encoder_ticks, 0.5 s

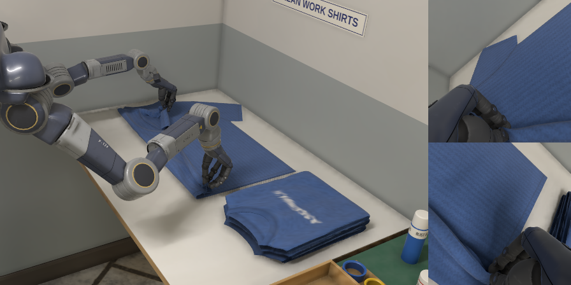R joints 24 54 -54 63 35 -83 22, 595 -184 841, -34 0 -94, 94 0 -34, 0, tips 14 39 124, 22 51 126, 2 49 125, -12 47 122, -28 49 109. L joints 25 59 -34 39 32 -55 -6, 718 321 851, 0 0 -100, -100 1 0, 0, tips 14 -42 125, 22 -50 126, 5 -51 125, -12 -47 122, -28 -49 110. Torso joints 579. Base. Camera -146 -1288 1692, 50 73 -47, 84 -53 7
2325,2663,1437,2765,2441,1100,2300,0,14,39,124,22,51,126,2,49,125,-12,47,122,-28,49,109,2329,2718,1661,2487,2412,1422,1985,0,14,-42,125,22,-50,126,5,-51,125,-12,-47,122,-28,-49,110,579,0,0,2048

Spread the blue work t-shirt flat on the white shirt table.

2322,2661,1438,2756,2439,1108,2298,0,21,76,103,19,27,115,5,41,120,-12,47,122,-28,49,109,2337,2700,1658,2507,2406,1423,1987,0,20,-81,102,18,-27,114,5,-39,119,-12,-48,122,-28,-49,110,579,0,0,2048
